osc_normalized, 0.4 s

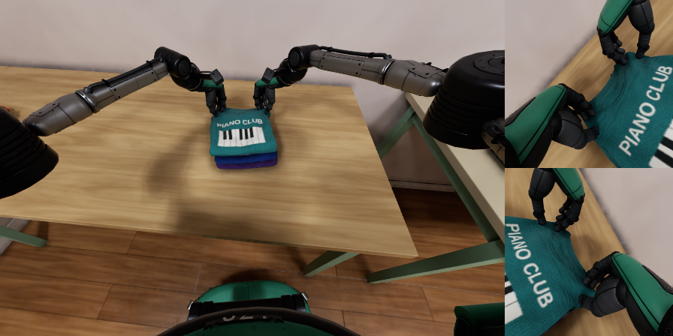R 687 -85 66, -4 4 -100, 81 59 0, 17, tips 15 31 124, 21 62 125, 4 63 126, -12 63 122, -28 65 110. L 681 71 67, -3 -5 -100, -88 47 0, 16, tips 15 -31 124, 21 -62 126, 5 -63 125, -12 -63 121, -28 -65 109. Base. Camera 143 -6 466, 59 -5 -81, -7 -100 1

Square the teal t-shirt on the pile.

[-0.004, -0.011, 0.216, 0.000, 0.000, 0.000, 0.32, -0.001, -0.039, -0.002, 0.000, 0.039, -0.001, 0.000, 0.037, 0.000, 0.000, 0.037, 0.000, 0.000, 0.031, 0.000, -0.001, 0.010, 0.188, 0.000, 0.000, 0.000, 0.30, 0.007, 0.029, 0.000, 0.000, -0.037, 0.000, -0.006, -0.036, 0.000, 0.000, -0.038, 0.000, 0.000, -0.038, 0.000, 0.000, 0.000, 0.000]
